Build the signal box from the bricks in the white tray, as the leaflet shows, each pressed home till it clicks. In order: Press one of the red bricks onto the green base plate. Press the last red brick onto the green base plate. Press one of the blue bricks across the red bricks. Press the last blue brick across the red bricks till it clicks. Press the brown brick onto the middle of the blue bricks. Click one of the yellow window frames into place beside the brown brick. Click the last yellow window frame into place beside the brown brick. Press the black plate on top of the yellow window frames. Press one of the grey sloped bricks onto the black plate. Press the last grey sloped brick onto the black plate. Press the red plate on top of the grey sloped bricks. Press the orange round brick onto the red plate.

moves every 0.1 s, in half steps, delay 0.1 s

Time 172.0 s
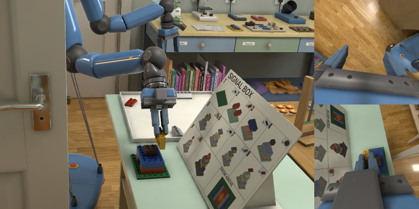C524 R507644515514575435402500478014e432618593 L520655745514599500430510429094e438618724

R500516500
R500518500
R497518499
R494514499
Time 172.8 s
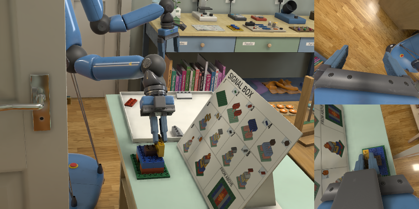C524 R507650515514575435402500479014e431618593 L520655745514599500430510429094e438618724

R500508500
R500514500
R500520500
R499526498504500502500
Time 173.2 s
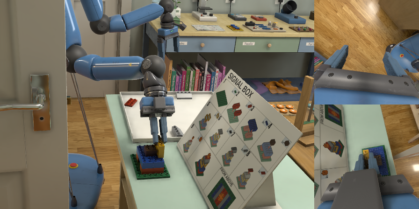C524 R507651515514574434402500479014e431618594 L520655745514599500430510429094e438618724

R499532498
R499536498
R497538499
hold
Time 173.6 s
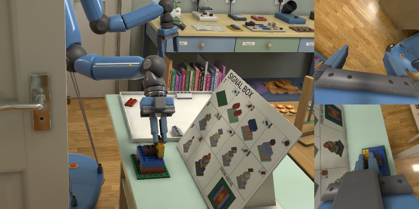C524 R507651515514574434402500479014e432618593 L520655746515599499430510429094e438618724

hold
R498520501
R498504501501500502500
R500498500
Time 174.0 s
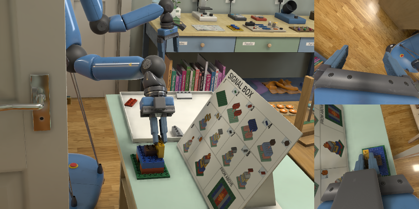C524 R507651515514574434402500479014e431618593 L520655745514599500430510429094e438618724

R500494500 L500498500
R498492501
hold
hold
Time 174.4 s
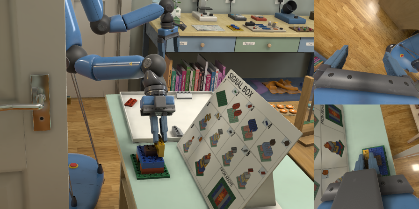C524 R507650515514574435402499479014e431618594 L520655745514599500430510429094e438618724

hold
hold
hold
hold
R500502500499500498500
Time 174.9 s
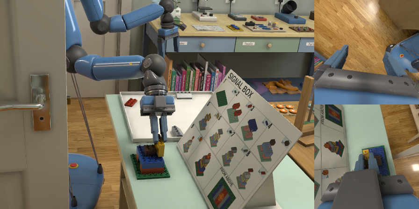C524 R507650515513574435402499479014e431618594 L520655745514599500430510429094e438618724

R500504500
R499506498
R500508500
R500510500
